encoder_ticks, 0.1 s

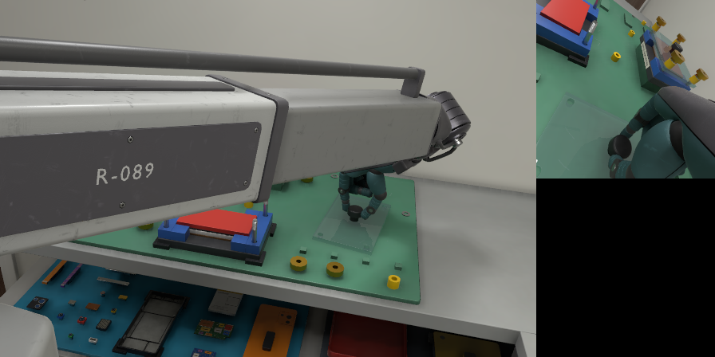R joints 46 78 321 37 -84 -102, 651 -472 39, 0 0 -100, 64 77 0, 5, tips 15 30 121, 15 67 122, 6 33 81, -8 30 73, -16 31 64. Torso joints 710. Base. Camera -166 -246 536, 88 -7 -47, -5 -100 5
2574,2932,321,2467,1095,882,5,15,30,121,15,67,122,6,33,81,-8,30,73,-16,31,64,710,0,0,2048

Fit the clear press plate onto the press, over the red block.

2574,2932,321,2467,1095,882,0,16,40,118,17,58,121,6,32,77,-8,29,69,-16,30,60,710,0,0,2048
